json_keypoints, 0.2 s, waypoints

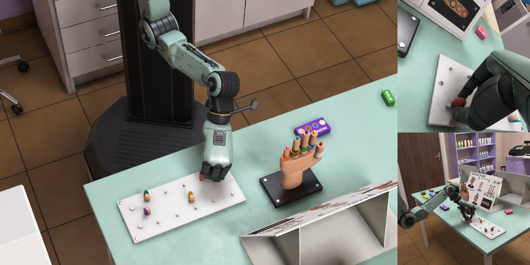R 531 286 33, 3 -17 -99, 98 17 0, 5, tips 19 38 148, 21 71 150, 8 53 84, -13 48 75. Base. Camera 1562 367 1562, -60 -8 -79, -14 99 1
{"arm": {"points": [527.5, 305.9, 150.8, 518.5, 283.4, 32.6, 543.3, 287.8, 32.5], "thumb": [19.0, 37.7, 148.3], "index": [21.3, 71.3, 149.9], "middle": [7.9, 52.7, 83.6], "ring": [-13.4, 48.4, 74.9]}, "base": [0.0, 0.0, 0.000]}

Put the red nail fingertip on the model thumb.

{"arm": {"points": [527.5, 306.0, 157.8, 521.1, 283.9, 39.6, 540.8, 287.4, 39.6], "thumb": [21.0, 42.6, 147.3], "index": [22.4, 65.5, 148.8], "middle": [7.9, 52.6, 79.7], "ring": [-13.4, 48.9, 71.9]}}
